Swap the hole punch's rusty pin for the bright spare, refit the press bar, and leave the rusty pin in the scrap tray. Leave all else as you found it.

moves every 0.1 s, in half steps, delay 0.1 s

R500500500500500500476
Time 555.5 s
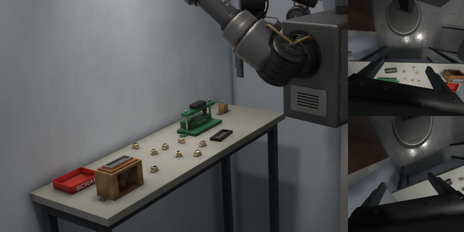C517 R597628734500600500424500435110e634547781 L552605679500600500424500435110e498521649

R494500501500502500500
R486500504498508500500e499492496
R471500507498516502500e497482492
R451498512497524505500e494472485
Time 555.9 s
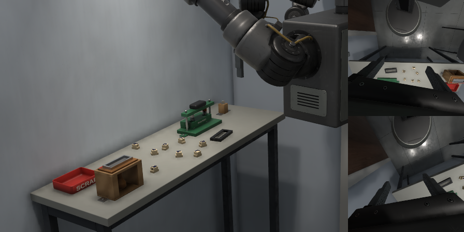C517 R595628734500600499422499438086e634547781 L552605679500600500424500435110e498521649

R435498514495532505500e489466482
R424498520495538505500e483470481
R422498521495540507500e477488485
R422498521495540507500e474504492
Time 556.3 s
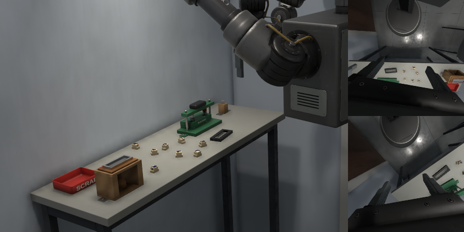C517 R581628738496600496409495460086e630541777 L552605679500600500424500435110e498521649

R426498520495540507500e473512496
R430500519495540505500e471514497
R432500519495542505500e473514496
R436498516495540507500e475512496
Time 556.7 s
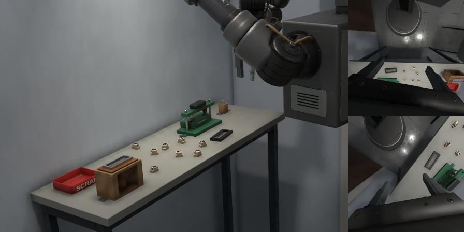C517 R568627741492599494402491483086e626542776 L552605679500600500424500435110e498521649

R440498516495540507500e477512496
R444498515495540507500e477512496
R446500515495540507500e479512495
R448498514495540507500
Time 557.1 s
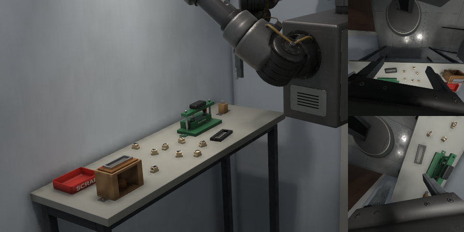C517 R555627745485599494402486515086e619545774 L552605679500600500424500435110e498521650

R453500512493540507500
R457498511493540507500
R461498510495540505500
R463498512495540505500
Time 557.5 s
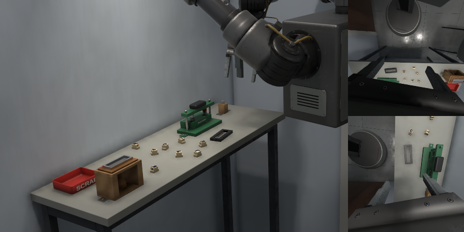C517 R546627747480598494411484542086e616548774 L552605679500600500424500435110e498521650

R467500509495540505500
R471500509495540507500
R473498508495540507500
R477498508495540507500
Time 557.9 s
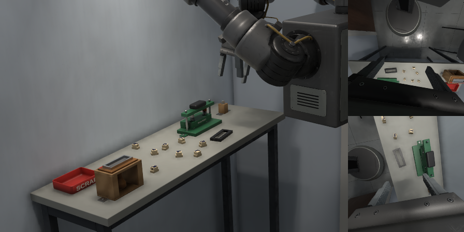C517 R540627749475597497426483566086e613550773 L552605679500600500424500435110e498521650

R477498508495540505500
R477500506495540505500
R477500508495540505500
R477500508495540507500
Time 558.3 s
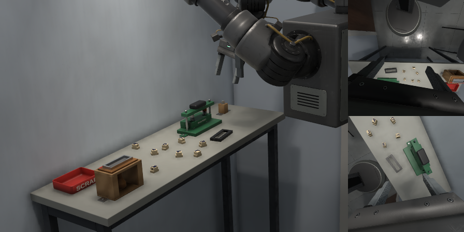C517 R535627751471596501448484584086e611552772 L552605679500600500424500435110e498521650

R477498508495540507500
R479498505495540507500
R477498508495540505500
R477500508495540505500e485486484
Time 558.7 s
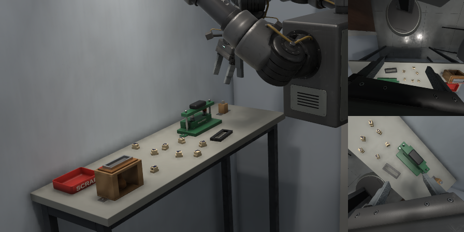C517 R530626752468595505474486595086e608553771 L552605679500600500424500435110e498521650

R477500508495540505500e485482482
R479498507495540507500e485488484
R479498507495540507500
R479498509495540505500
